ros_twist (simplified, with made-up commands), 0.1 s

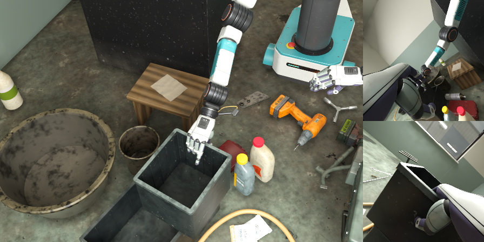R 882 -191 348, 33 0 -94, 94 -2 33, 34, tips 15 28 122, 21 103 119, 4 51 123, -12 54 120, -28 67 108. L 599 132 539, 13 -48 -87, -23 84 -50, 58, tips 15 -11 122, 21 -84 123, 4 -84 123, -12 -85 120, -28 -86 105. Camera 1650 192 1583, -55 -32 -77, -43 90 -7

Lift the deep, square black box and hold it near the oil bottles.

right_twist: {linear: {x: 0.000, y: 0.000, z: 0.000}, angular: {x: 0.00, y: 0.00, z: 0.00}}
right_gripper: {position: 0.000}
right_thumb: {thumb_x: 0.021, thumb_y: 0.147, thumb_z: -0.080}
right_index: {index_x: -0.010, index_y: -0.085, index_z: 0.022}
right_middle: {middle_x: 0.010, middle_y: -0.042, middle_z: -0.020}
right_ring: {ring_x: 0.000, ring_y: 0.000, ring_z: 0.000}
right_little: {little_x: 0.000, little_y: 0.000, little_z: 0.000}
left_twist: {linear: {x: 0.000, y: 0.000, z: 0.000}, angular: {x: 0.00, y: 0.00, z: 0.00}}
left_gripper: {position: 0.058}
left_thumb: {thumb_x: 0.000, thumb_y: 0.000, thumb_z: 0.000}
left_index: {index_x: 0.000, index_y: 0.000, index_z: 0.000}
left_middle: {middle_x: 0.000, middle_y: 0.000, middle_z: 0.000}
left_ring: {ring_x: 0.000, ring_y: 0.000, ring_z: 0.000}
left_little: {little_x: 0.000, little_y: 0.000, little_z: 0.000}
